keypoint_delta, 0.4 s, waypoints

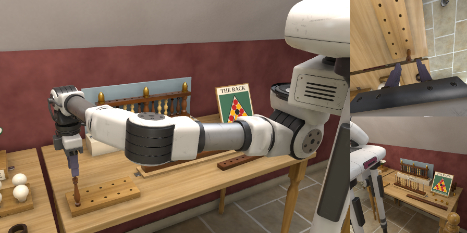R -295 475 765, 0 100 1, 49 0 -87, 40. Base. Camera 635, 1 36 93, 100 -3 0

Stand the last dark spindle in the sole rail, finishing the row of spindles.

R500552500500499499500500499 B500500500
